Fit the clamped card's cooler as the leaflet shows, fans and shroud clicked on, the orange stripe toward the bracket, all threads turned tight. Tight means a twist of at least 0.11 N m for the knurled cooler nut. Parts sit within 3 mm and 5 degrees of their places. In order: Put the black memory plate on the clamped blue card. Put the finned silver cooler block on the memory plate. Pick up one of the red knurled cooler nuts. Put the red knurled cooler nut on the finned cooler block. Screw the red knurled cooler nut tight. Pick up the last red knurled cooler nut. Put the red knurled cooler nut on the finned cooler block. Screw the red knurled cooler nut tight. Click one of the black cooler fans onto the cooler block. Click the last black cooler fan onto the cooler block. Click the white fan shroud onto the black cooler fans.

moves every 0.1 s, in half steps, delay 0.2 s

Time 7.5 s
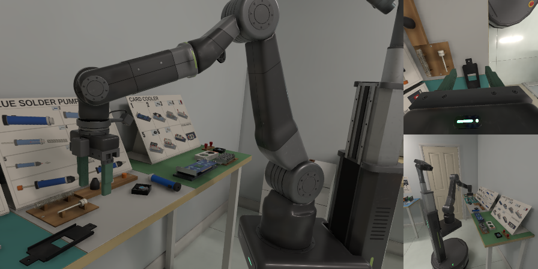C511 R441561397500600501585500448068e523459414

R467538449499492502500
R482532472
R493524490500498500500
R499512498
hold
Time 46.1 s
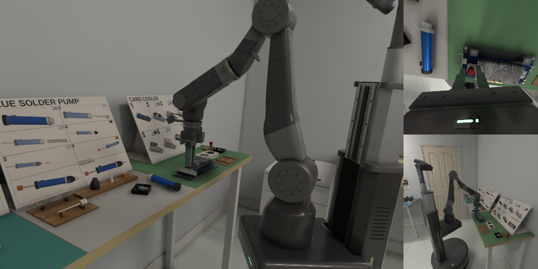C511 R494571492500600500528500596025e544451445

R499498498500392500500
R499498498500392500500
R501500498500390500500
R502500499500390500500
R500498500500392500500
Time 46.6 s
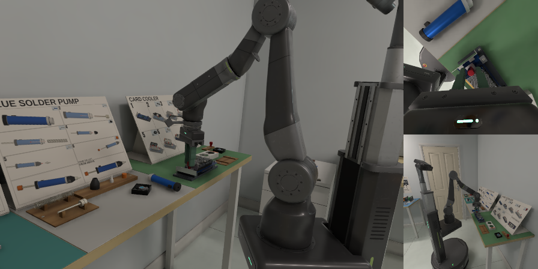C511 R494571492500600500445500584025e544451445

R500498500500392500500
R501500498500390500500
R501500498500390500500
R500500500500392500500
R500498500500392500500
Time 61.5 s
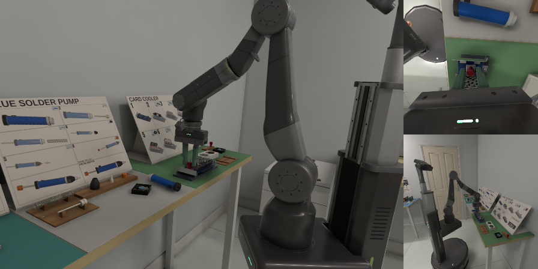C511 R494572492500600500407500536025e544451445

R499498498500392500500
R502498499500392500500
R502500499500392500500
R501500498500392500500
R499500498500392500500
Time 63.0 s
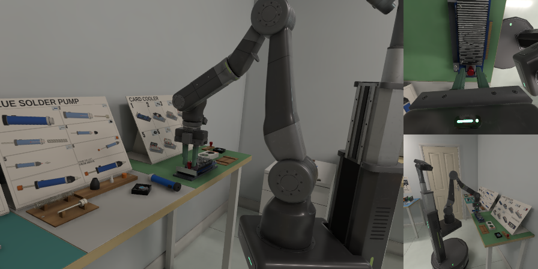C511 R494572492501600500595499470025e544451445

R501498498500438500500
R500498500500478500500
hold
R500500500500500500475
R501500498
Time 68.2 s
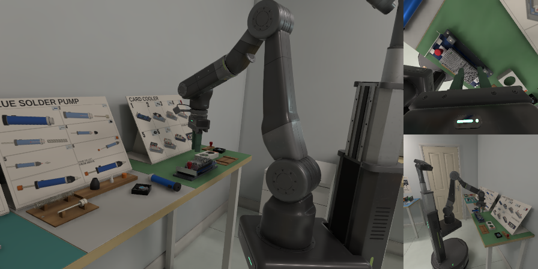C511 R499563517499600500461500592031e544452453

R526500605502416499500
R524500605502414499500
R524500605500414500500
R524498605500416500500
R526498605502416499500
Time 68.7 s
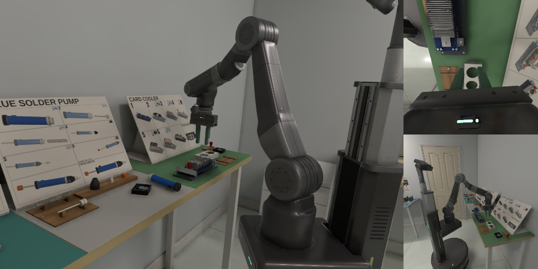C511 R505564547500600499406500534031e539459471

R524498605502414499500
R524500605502414499500
R524500605502416499500
R523500604502416499500
R523500604501414502500
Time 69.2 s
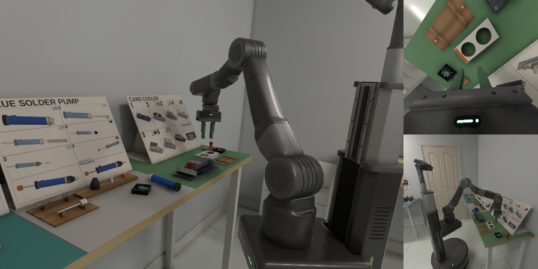C511 R512564577500600499410500455031e536471492

R525502601501418502500
R521510590502428499500
R516518570502442499500
R510520543502464499500
R506520519502482499500
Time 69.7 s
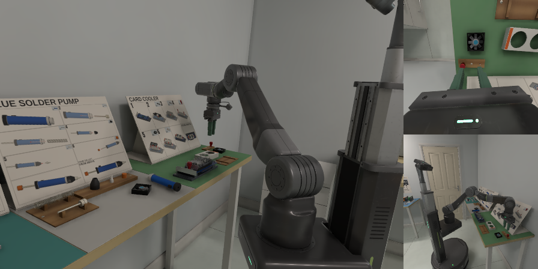C511 R518565604500600499464499407031e535491513

R501510504
R500502500
hold
hold
R499510498
R501524498
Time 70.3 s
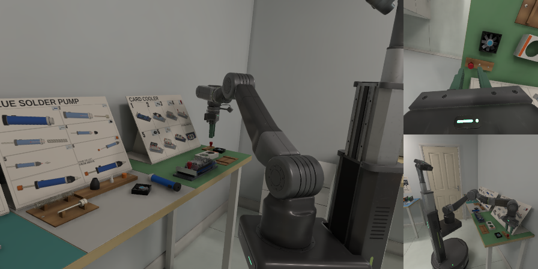C511 R519569609501600500476500403031e535498518

R501532498
R501532498
R499524498
R499516498
hold
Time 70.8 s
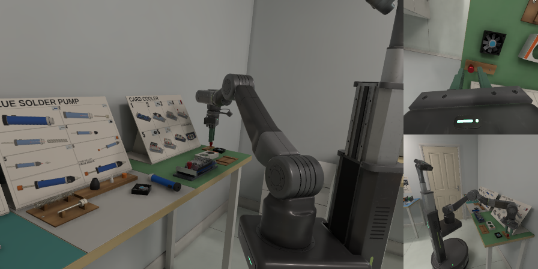C511 R519575609501600500476500403031e535499519

hold
R501498498501500502469
hold
R501498498500500500500
hold
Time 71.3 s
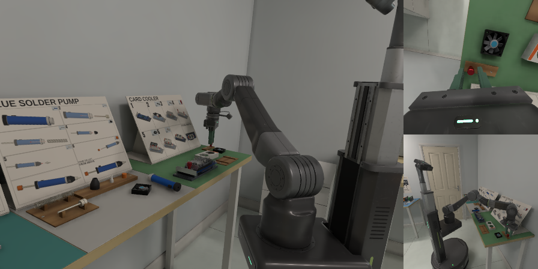C511 R518578609500600500476500403031e535500519

hold
hold
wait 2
R499478498
R501454498
R501430489500494500500
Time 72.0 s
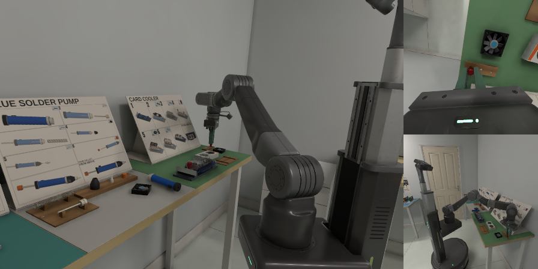C511 R519577609500600500476500403015e535500519

R499420475500482500500
R495434445500460500500
R493462417500438500500
R490482401500426500500
R492492398500422500500
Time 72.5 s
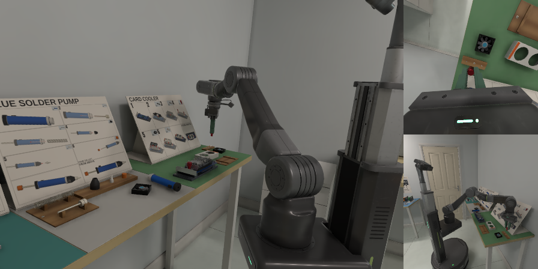C511 R518561603500600500492500400015e536490512

R491498396500420500500
R493498396498420499500
R491498396498420499500
R492498398500422500500
R491498396500422500500
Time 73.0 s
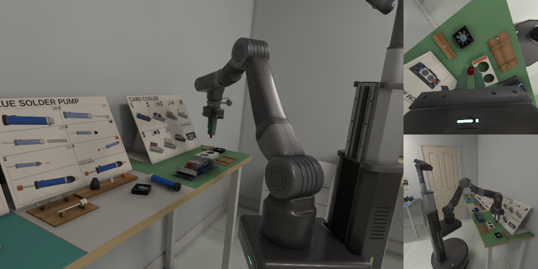C511 R516559575500600500562500421015e539469491

R491498396500420500500
R492498398498420501500
R492500398498422501500
R490504399500424500500
R491510405500426500500
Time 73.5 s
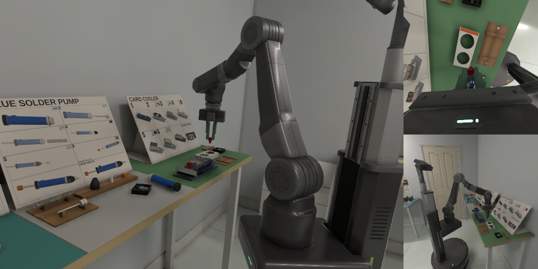C511 R514559547500600500599500486015e543457470

R494522423498440501500
R497532445498458501500
R498532470500476500500
R498524486
R501512496500498500500
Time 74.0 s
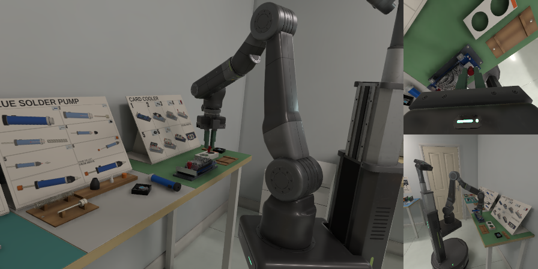C511 R512564525500600500589500545015e547452457

R501502498
hold
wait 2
R499500498
R499504498
R499508498
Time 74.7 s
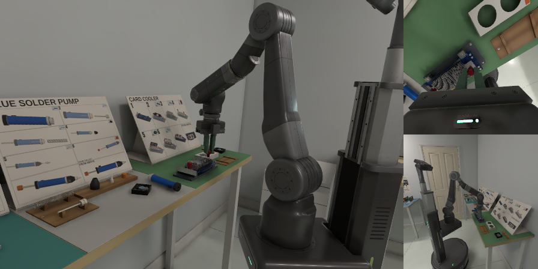C511 R512567523500600500587500549015e546452457

R501508498
R501508498
R500508500
R500508500
R499508498
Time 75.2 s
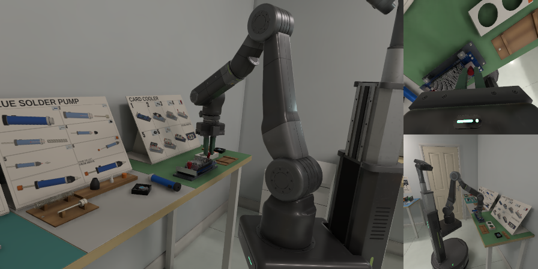C511 R512570523500600500587500549015e545453458

R501510498
R501512498
R499500498
hold
hold
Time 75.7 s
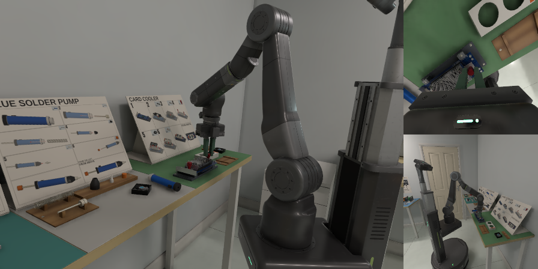C511 R512570523500600501587500549015e544453459

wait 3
R501500498500544500500
R501500498500588500500
R501500498500600500500
R501500498500600500500
R501500498500602500500
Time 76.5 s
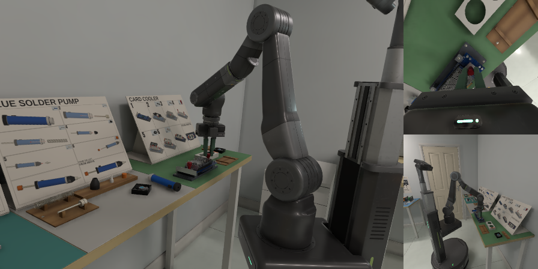C511 R512570523500600500598500518015e545453459

R499500498500602500500
R499500498500602500500
R499500498500602500500
R499500498501602502500
R499500498501602502500
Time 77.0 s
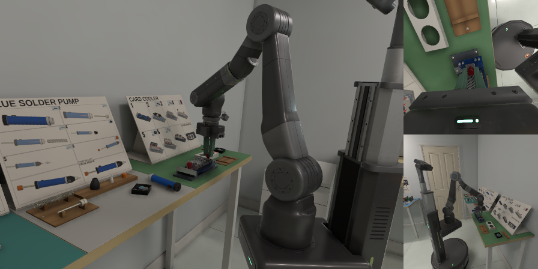C511 R512571523500600500571500429015e544453459

R499500498500602500500
R499500498500602500500
R499500498500602500500
R499500498500602500500
R499500498500602500500
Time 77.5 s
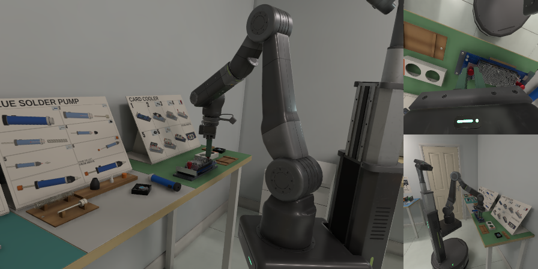C511 R512571523500600500481500402015e544453459

R499500498500604500500
R501500498500604500500
R502500499500602500500
R502500499500602500500
R501500498500602500500
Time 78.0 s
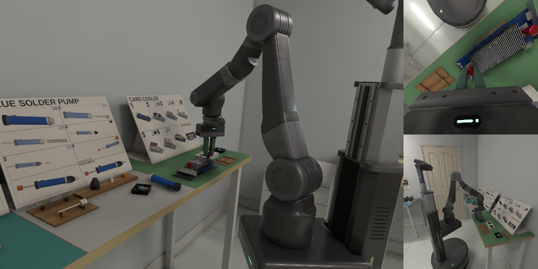C511 R512571523500600500408500462015e544453459

R501500498500602500500
R501500498500602500500
R502500499500602500500
R502500499500602500500
R502500499500602500500
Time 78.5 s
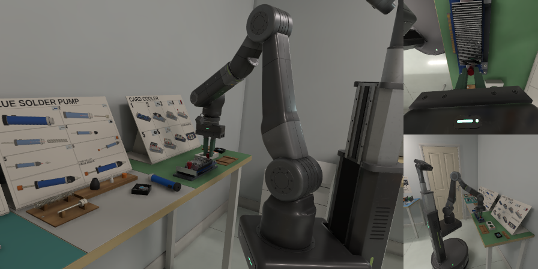C511 R512571523500600500417500555015e545453459

R501500498500602500500
R501500498499602498500
R501500498499602498500
R501500498500602500500
R501500498500594500510
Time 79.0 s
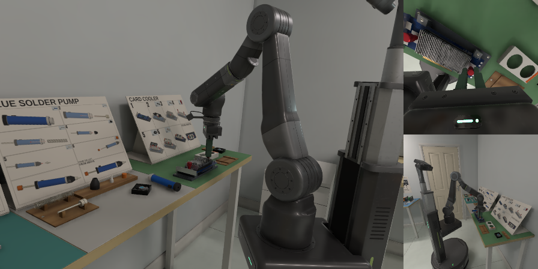C511 R512571523500600500499500600015e544453459

R501500498500558500500
R501500498500520500500
hold
hold
hold
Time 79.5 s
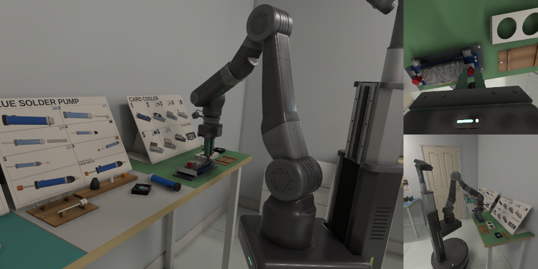C511 R512571523500600500560500580015e545453459

hold
hold
R500498500500454500500
R500498500500408500500
R501500498500392500500
R501500498500390500500
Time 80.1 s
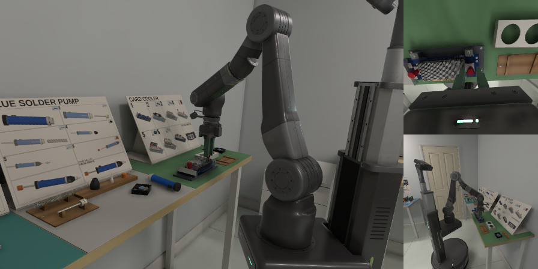C511 R512571523500600500539500592025e544453459

R499500498500392500500
R499498498500392500500
R501498498500390500500
R501498498501390502500
R499500498501392502500
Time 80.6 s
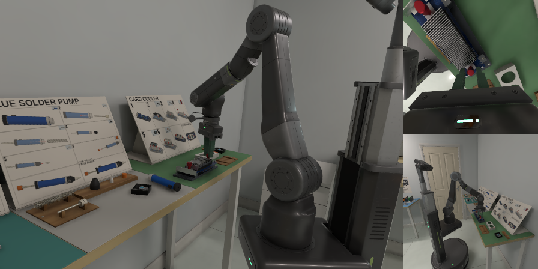C511 R512571523500600500449501586025e544453460

R499500498500392500500
R501498498499390498500
R501498498500390500500
R499498498500392500500
R499500498500392500500
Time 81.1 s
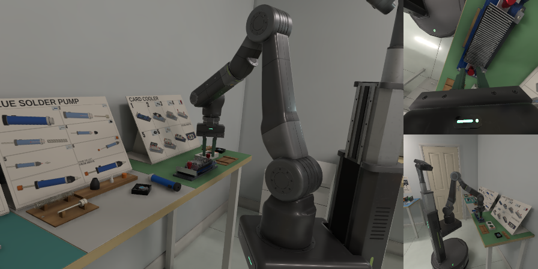C511 R512571523500600500400500499025e544453459

R499500498500390500500
R501498498500392500500
R501498498500392500500
R502498499500390500500
R502500499500390500500
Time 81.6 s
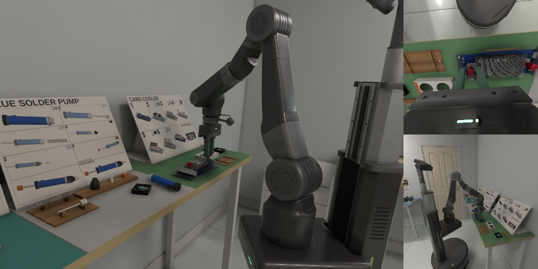C511 R512571523500600500460500408025e544453459

R499500498500392500500
R499498498500392500500
R499498498501390502500
R501498498501390502500
R501500498500392500500
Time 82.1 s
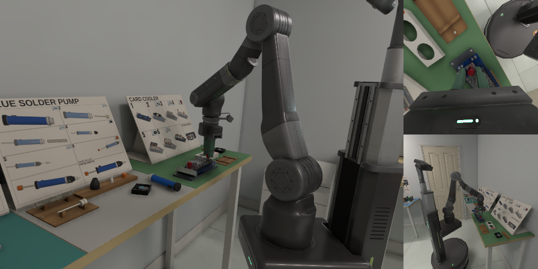C511 R512571523500600500559500419025e544453459

R501500498500392500500
R499498498500392500500
R499498498502392499500
R499498498501398502500
R501498498500436500500
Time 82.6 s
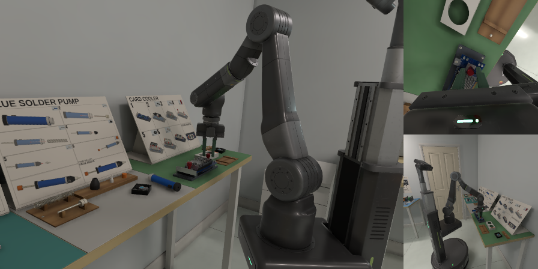C511 R512571523500600500599500510025e544453459

R502498499500478500500
hold
R499500498500502500475
hold
hold
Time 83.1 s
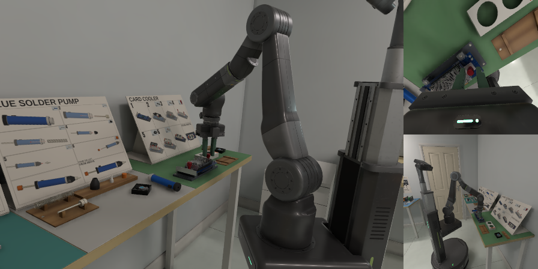C511 R512571523500600500588500547025e544453459

hold
R501498498500508500500
R501498498500546500500
R501498498500586500500
R501498498500606500500
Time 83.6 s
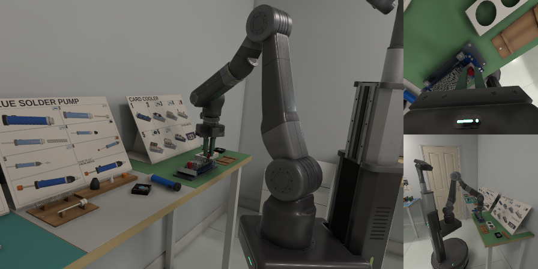C511 R512571523500600500592500540015e544453459

R501498498500608500500
R501498498502608499500
R501498498502610499500
R501498498500610500500
R501498498500608500500
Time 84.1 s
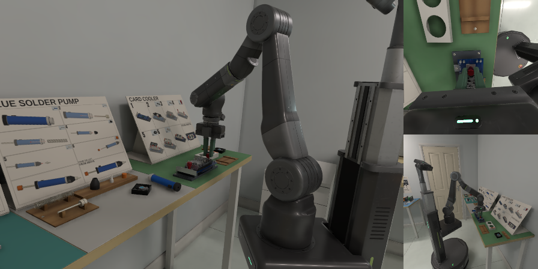C511 R512571523500600500589500454015e544453459

R501498498500608500500
R499498498500610500500
R499498498500610500500
R499498498500608500500
R499498498500608500500
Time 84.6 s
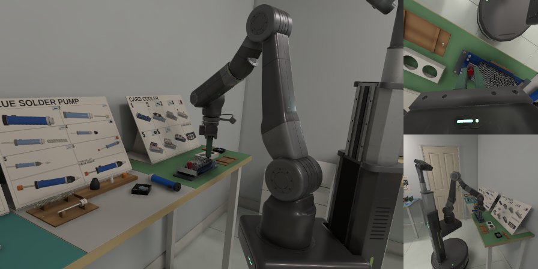C511 R512571523500600500504500400015e544453459

R499498498500610500500
R500498500500610500500
R502498499500608500500
R502498499502608499500
R502498499502610499500
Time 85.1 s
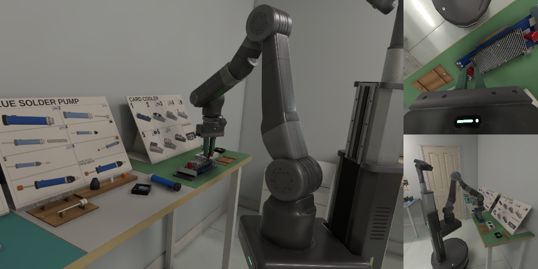C511 R512571523501600499411500455015e544453459

R502498499502610499500
R502498499500610500500
R502498499500608500500
R502498499502608499500
R502498499502610499500
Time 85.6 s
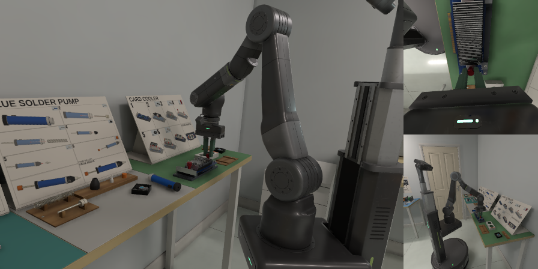C511 R512571523500600499411500546015e544453460

R502498499502610499500
R502498499500608500500
R502498499500608500500
R501498498502610499500
R501498498502602499510
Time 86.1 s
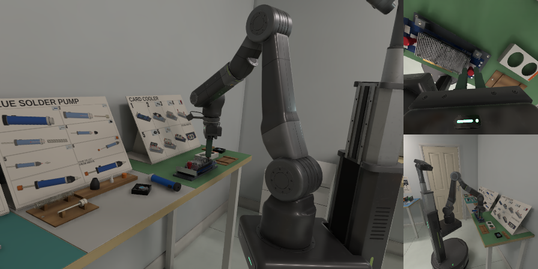C511 R512571523500600500505501600015e544453459

R501498498500562500500
R501498498500522500500
hold
hold
hold
